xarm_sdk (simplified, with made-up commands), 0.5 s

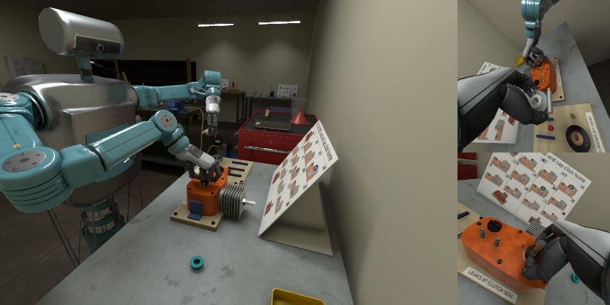R 548 -45 101, 0 23 -97, 100 -1 0, 16, tips 17 25 107, 17 66 109, 6 45 63. L 478 184 204, 0 -1 -100, -48 88 -1, 49, tips 16 -13 124, 24 -81 126, 6 -75 125. Base. Camera 777 -576 430, -26 89 -37, 96 29 3
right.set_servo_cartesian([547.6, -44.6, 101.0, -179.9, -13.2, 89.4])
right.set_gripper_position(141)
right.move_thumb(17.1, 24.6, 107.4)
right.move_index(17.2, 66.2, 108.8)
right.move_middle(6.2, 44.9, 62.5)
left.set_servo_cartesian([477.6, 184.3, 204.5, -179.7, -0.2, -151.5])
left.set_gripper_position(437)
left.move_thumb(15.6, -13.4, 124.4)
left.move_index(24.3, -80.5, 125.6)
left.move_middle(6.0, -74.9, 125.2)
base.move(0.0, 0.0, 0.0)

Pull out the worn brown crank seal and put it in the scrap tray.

right.set_servo_cartesian([547.2, -44.0, 105.8, -179.8, -13.1, 89.3])
right.set_gripper_position(13)
right.move_thumb(17.3, 32.6, 103.2)
right.move_index(19.1, 56.4, 103.5)
right.move_middle(6.2, 45.9, 61.5)
left.set_servo_cartesian([477.6, 184.2, 204.5, -179.7, -0.2, -151.5])
left.set_gripper_position(306)
left.move_thumb(16.5, -24.5, 123.4)
left.move_index(23.5, -74.6, 125.2)
left.move_middle(6.3, -70.7, 124.3)
